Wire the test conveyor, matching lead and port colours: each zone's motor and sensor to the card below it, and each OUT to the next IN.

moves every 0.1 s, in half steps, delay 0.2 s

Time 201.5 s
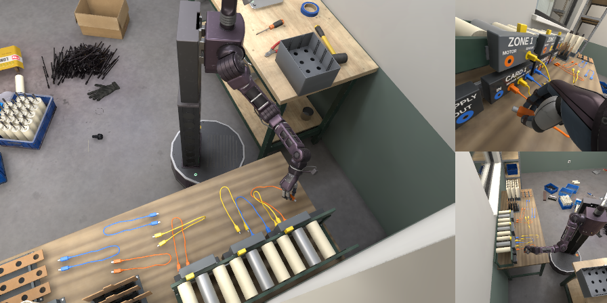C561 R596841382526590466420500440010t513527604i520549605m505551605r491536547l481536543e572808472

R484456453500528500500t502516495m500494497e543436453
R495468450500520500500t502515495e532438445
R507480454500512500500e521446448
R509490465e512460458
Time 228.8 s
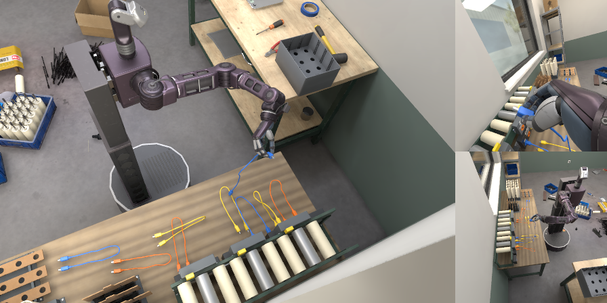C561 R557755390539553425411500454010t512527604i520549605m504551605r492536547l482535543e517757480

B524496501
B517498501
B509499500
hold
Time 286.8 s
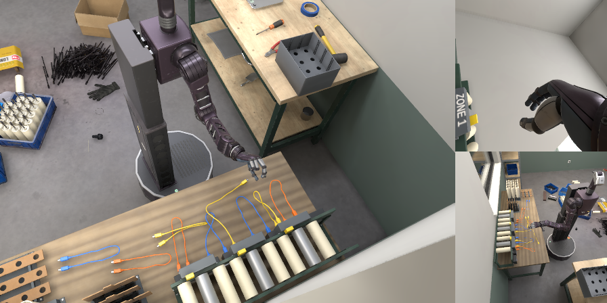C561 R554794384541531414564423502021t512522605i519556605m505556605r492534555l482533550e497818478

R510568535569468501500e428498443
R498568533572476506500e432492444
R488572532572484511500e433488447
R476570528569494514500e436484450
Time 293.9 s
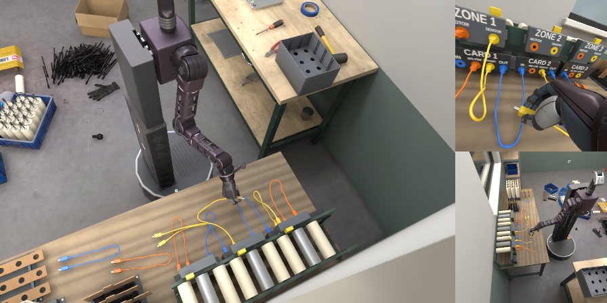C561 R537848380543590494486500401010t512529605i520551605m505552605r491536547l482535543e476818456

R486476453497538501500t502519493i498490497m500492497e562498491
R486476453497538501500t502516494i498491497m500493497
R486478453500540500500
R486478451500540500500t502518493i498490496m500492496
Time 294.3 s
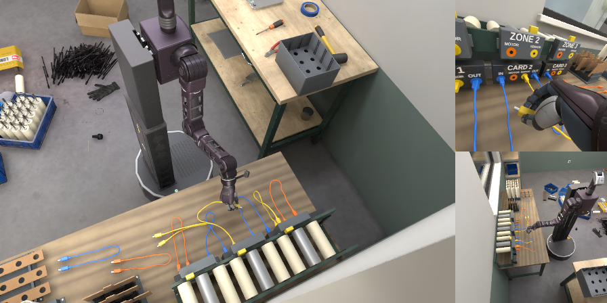C561 R534844371540590484463500407010t512529605i520551606m505552605r491536547l482535543e484818455

R486476451499540502500t502516494i499491497m500493497e563482474
R488476454497540501500e578478479
R488476454498540499500t502519493i499490497m499492497e588472480
R488476454500538500500t503521492i498489496m499491496e590462477
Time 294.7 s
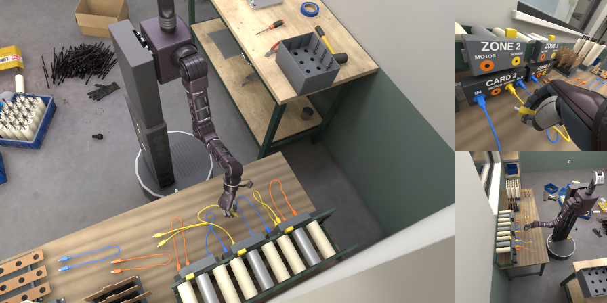C561 R531840360534590473438500422010t512529605i520551605m505552605r491536547l482535543e496815450

R486476451500538500500e586454469
R486478453499538502500e572450460
R488478454499538502500e555448453
R495480450497532501500e536446442
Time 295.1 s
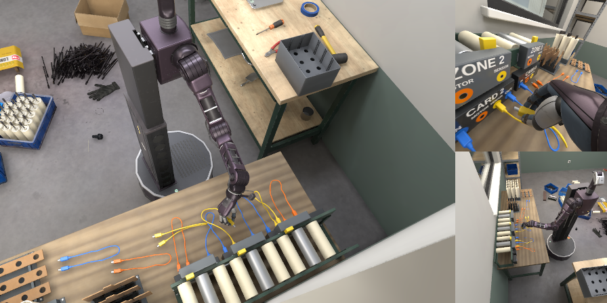C561 R528835350526590465419501441010t512529604i520551606m505552605r491536547l482535543e513808445

R505484447498524499500t502518493i499490496m500492496
R511490453t502515495i499492497m500494498
R512494464500504500500t502517494i498491497m500493497
R508496482t502515494i498492497
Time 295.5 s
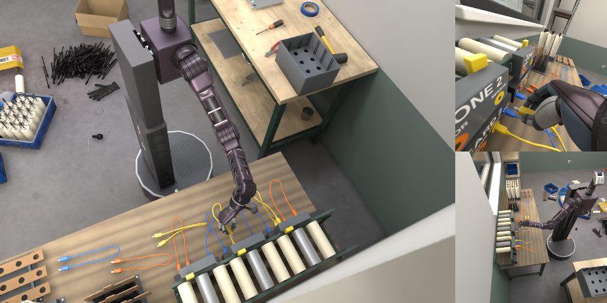C561 R527832339518590460409500459010t512529605i520551605m505552605r491536547l482535543e521797434

Rt502515495m500493497
hold
hold
hold
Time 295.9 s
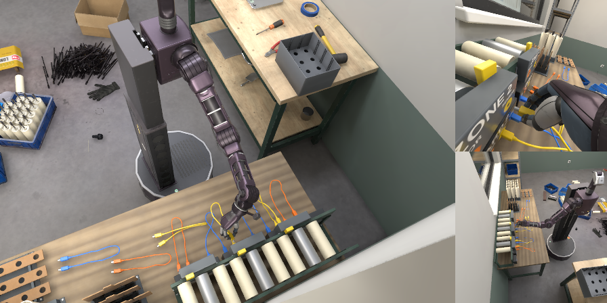C561 R529832335518590460408500460010t512529604i520551605m506552605r491536547l482535543e521793428

hold
hold
R497500501
hold
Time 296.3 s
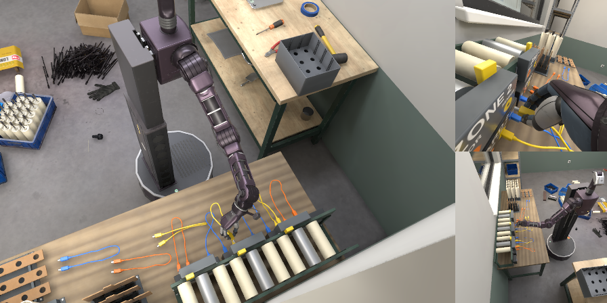C561 R529832335518590460409500460010t512528605i520551605m506552605r491536547l482535543e521793428

hold
hold
hold
hold
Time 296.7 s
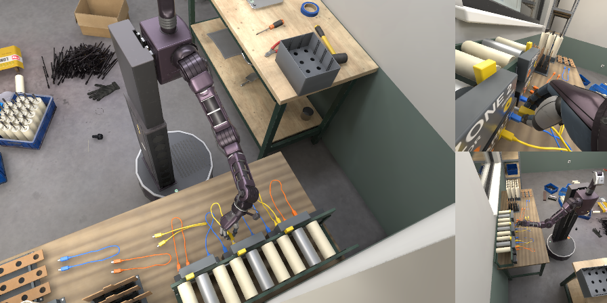C561 R529832335518590460409500460010t512528605i520551605m506552605r491536547l482535543e521793428

R503496497500504500500
R505496491502506501500
R506496487
R505498491
R504496495
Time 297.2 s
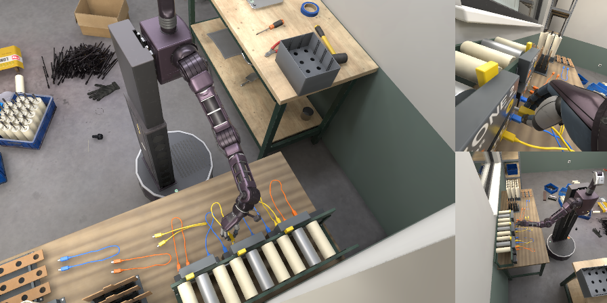C561 R529832333516590460407500462010t512528605i520551605m506552605r491536547l482535543e521790424

R503496497
hold
hold
hold
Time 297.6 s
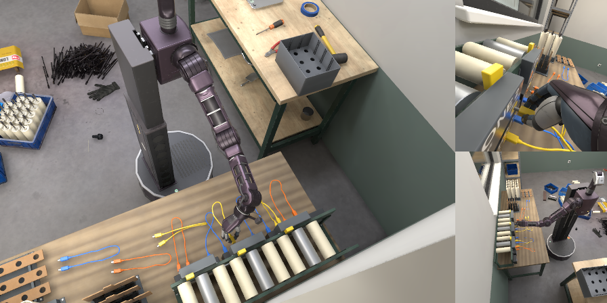C561 R530832332516590460407500462010t512528605i520551605m506552605r491536547l482535543e521788423

R500498500
R501498498
R503498499
Rt504518494i499491497m499492497
Rt504520493i499490497
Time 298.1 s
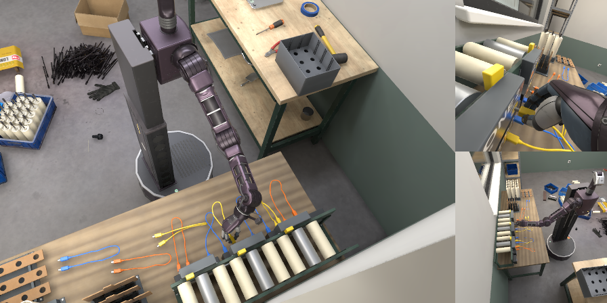C561 R530832331516590460407500462010t511529604i519551605m506552605r491536547l482535543e521787422

Rt504522491i498489496m499490496
R500498500i498489496
R503500499t505526488i498486494m500487494
R504500499t506527487i498485494
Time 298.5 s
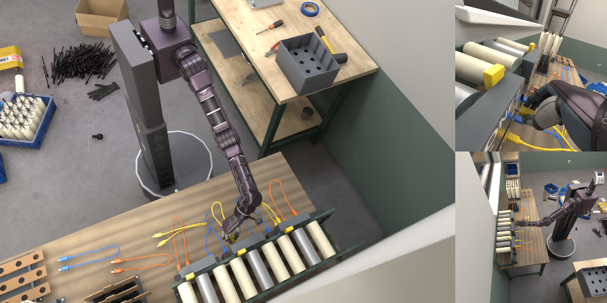C561 R530832331516590461407500462010t511529604i520551605m505552605r491536547l482535543e521787422

R508500496
R511500491
R513500487
R513500487
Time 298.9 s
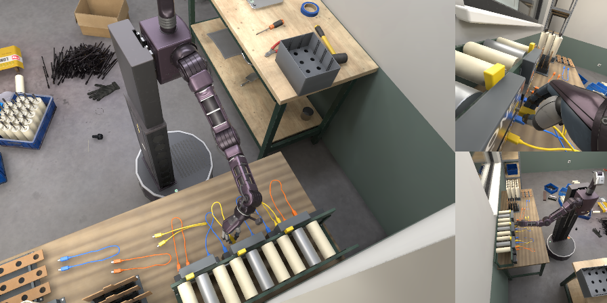C561 R531832331516590461407500462009t511530604i520551605m507552605r491536547l482535543e521786421

R513498487
R513500487t506526487i498485494
hold
R511502491
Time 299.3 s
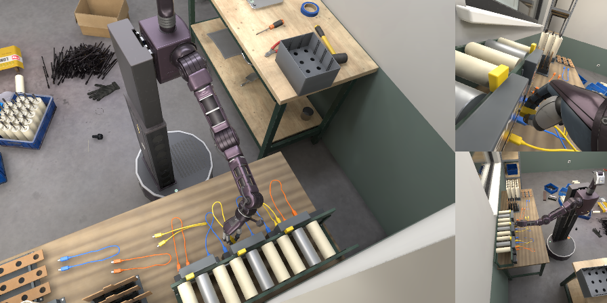C561 R531832329516591461407500463008t509531604i519551605m507553605r491536547l482535543e520782417

hold
hold
hold
hold
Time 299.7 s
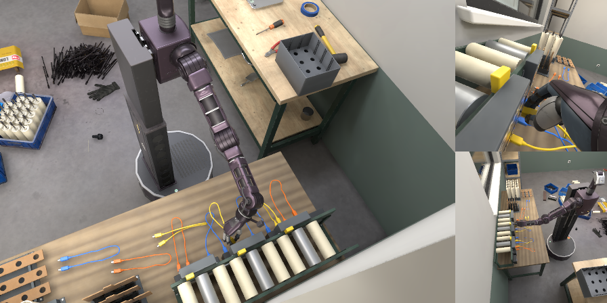C561 R532832329516591461407500463008t507532603i519552605m507554606r491536547l482535543e520781416

R506504502
R502504513t510530484i498482492m497482491
R504504514t509531483i497481492
Rt508532482
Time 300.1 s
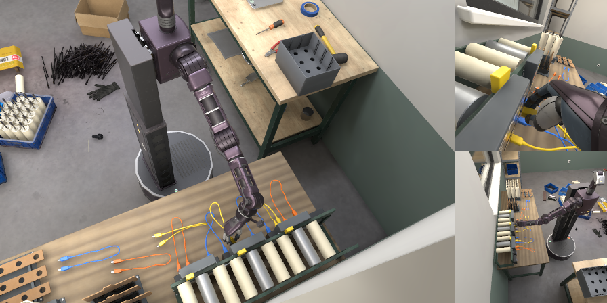C561 R531832329516590460407500463008t508532603i520552605m507554606r491536547l482535543e521784419

R506502502
R508504496t506533481i502479491
R509504492
R509504490
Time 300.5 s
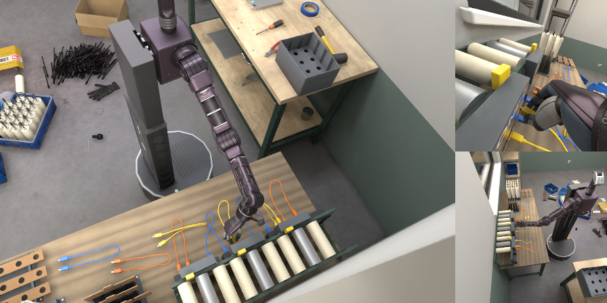C561 R532832330516590460408500462008t509531603i513553605m500552605r491536547l482535543e521785420

R510504489t507532483i504478491m505483491
R511504487
Rt511532483i504479492
hold
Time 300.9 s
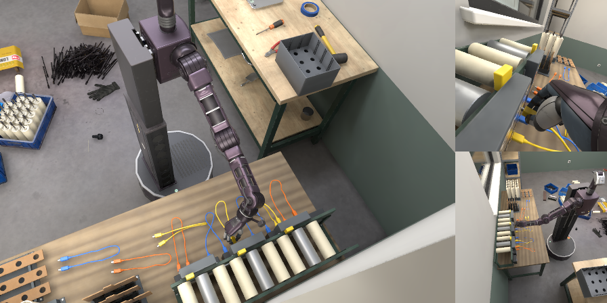C561 R533832329516590460407500462009t506532603i513553605m499552605r491536547l482535543e520780416

hold
hold
hold
R509502490
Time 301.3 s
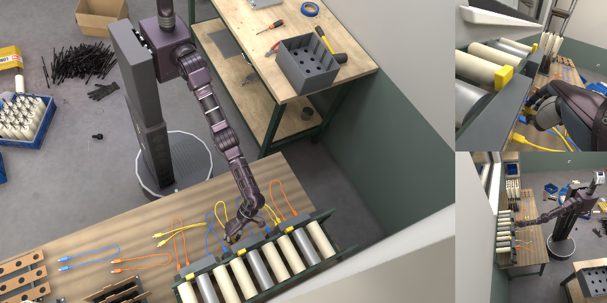C561 R533832329516591461407500463009t506532603i517554606m499553605r491536547l482535543e520778414

hold
R510502489
R508500488
R509500486
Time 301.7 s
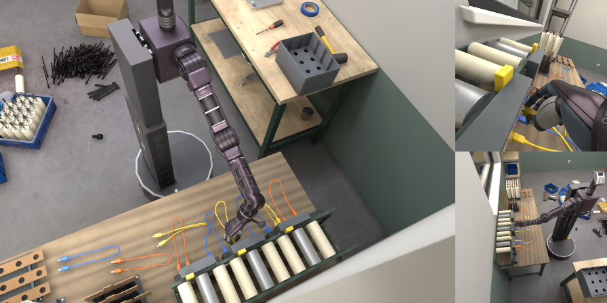C561 R533832329516591461407500463009t505532603i517554606m499553605r491536547l482535543e520778414

hold
hold
hold
R505502497t506517494i500489497m504489496
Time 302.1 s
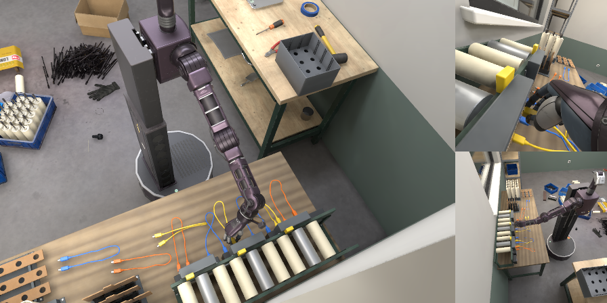C561 R533832328515591461407500463008t505532603i517553606m499553605r491536547l482535543e519776413

R501502504t499500500i500500501m500499500
R502502507t500498500i500502500m499502500
R502500507t500496500i499504500m498504500
R499488510i499504499
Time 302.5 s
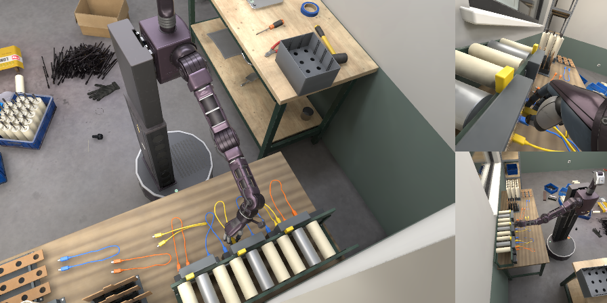C561 R533832328516590461407500462010t505531603i517554606m500554606r491536547l482535543e520780416

R494474517t501496500m500502500
R488468532t501496500i501500500r500499501l500500501
R478472548t502496500m502501500e526540561
R469482568t504497501i502498500m504498500r501497503l501498502e542540583
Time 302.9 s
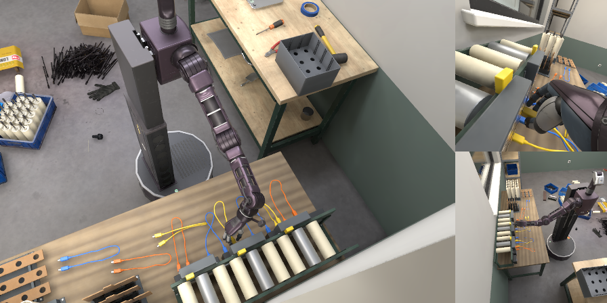C561 R533830329517590460408500462018t505527603i516558606m498558606r491536547l482535543e521784420

R461494580t505498501i502499499m505498499r500499505l500499503e542538591
R463500576t504499501i502499499r500499504e532530582
R466500565t503499501m503499500l500500502e528516568
R473500550r500500502l500500503e519508550
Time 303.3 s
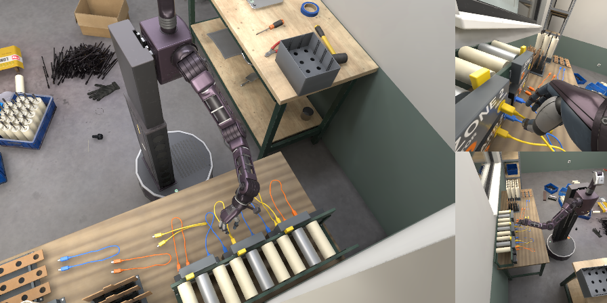C561 R526826344517590460408501462021t510523604i519556605m503557605r492534551l482533545e530795440

R481500538t501500500e510508535
R489500522r500500502e503506518
Rr500500502
Rl501500501
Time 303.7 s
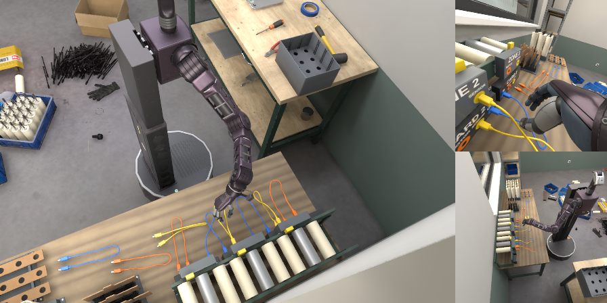C561 R522826352517590460408500462021t512522605i520556605m505556605r492534553l481533548e533796447

hold
hold
Rl500499501 B497499500
B487494500
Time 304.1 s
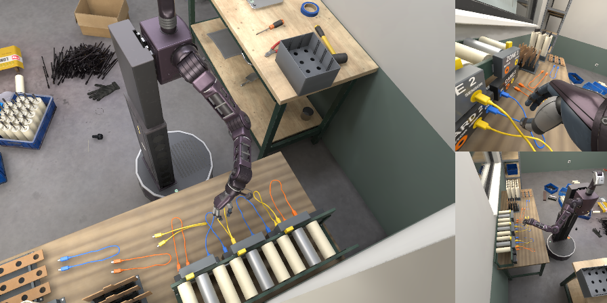C561 R521826353517590460408500462021t512523604i520556605m505556606r492534555l482533549e533796448

B472488499
R495500496500500500500 B458481499
B449477499
B446476499
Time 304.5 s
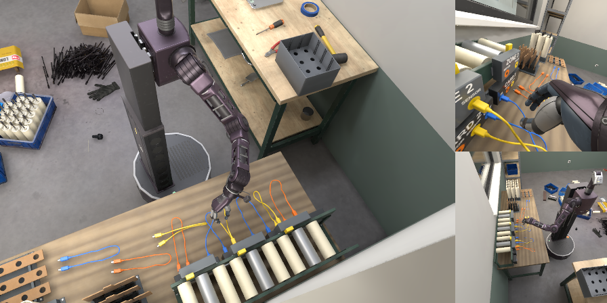C561 R517826348516590460407500462021t512523604i520556605m505556606r492534555l482533550e530796443

B447477499
B454480499
B464484499
R503498505 B478490499
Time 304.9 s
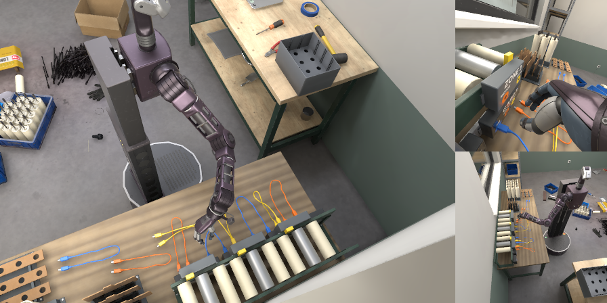C561 R501826325516590460407500462021t512523604i520556605m505556606r492534555l482533550e513796420

hold
hold
hold
hold
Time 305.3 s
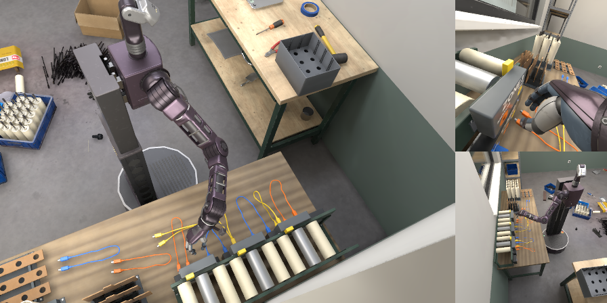C561 R497826319516590460407500462021t512523604i520556605m505556606r492534555l482533550e510796415

hold
hold
hold
R501498504
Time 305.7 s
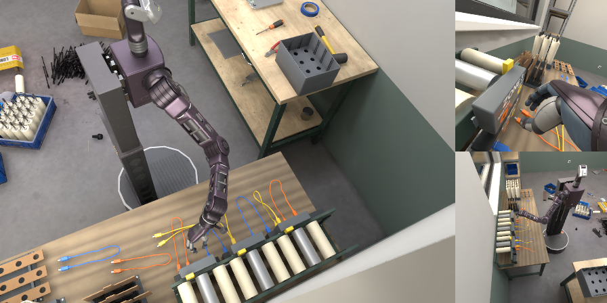C561 R497826320516590460407500462021t512523604i520556605m505556606r492534555l482533550e510796415

hold
hold
R488506511
R473516519500502500500
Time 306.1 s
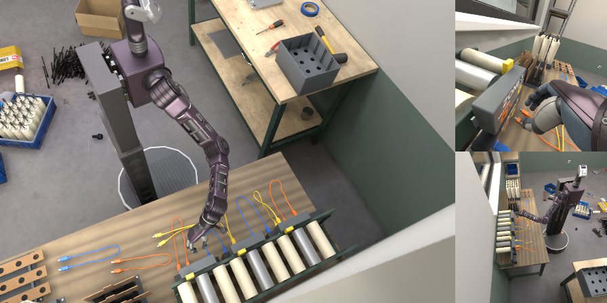C561 R497826320516590460407500462021t512523604i520556605m505556606r492534555l482533550e510796415

R461534517500506500500
R453548508500508500500
R442564502500510500500
R436572502500510500500
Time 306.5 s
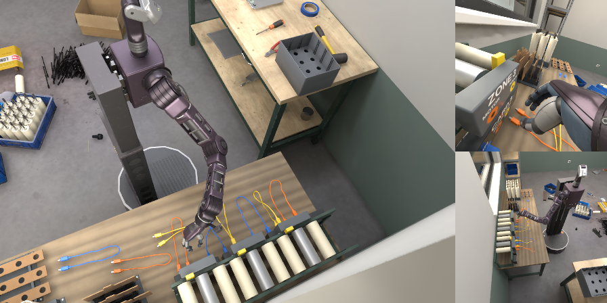C561 R492831322515590460406500465021t512523604i520556605m505556606r492534555l482533550e508799417

R436574502500510500500
R439570501500510500500
R451566495500508500500
R468558488
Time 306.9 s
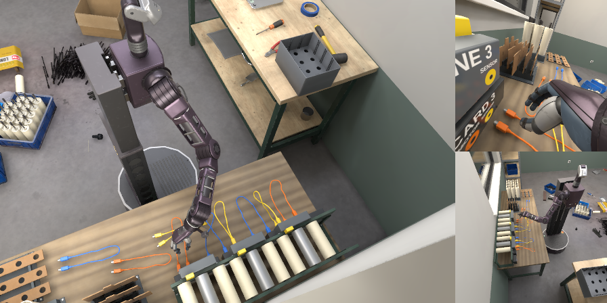C561 R479846322512590459404500471021t512523604i520556605m505556606r492534555l482533550e501804416

R487544483500502500500
R499532485
R503516490
hold
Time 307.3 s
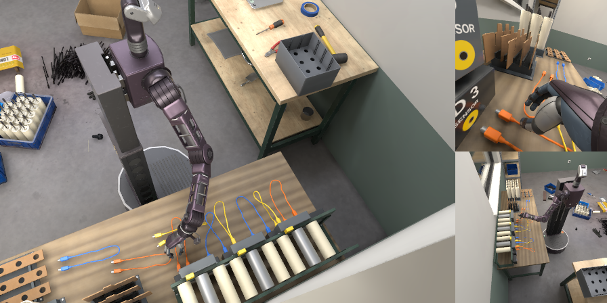C561 R474857319511590459403500474021t512523604i520556605m505556606r492534555l482533550e494806412

R499498502
hold
hold
R503506490
R507514479
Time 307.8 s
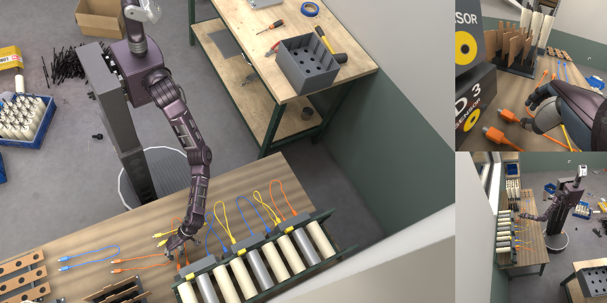C561 R474858318511590459403500474021t512523604i520556605m505556606r492534555l482533550e493806410

R510520470500502500500e472490455
R511524466e462488448
R509528473
R505528485
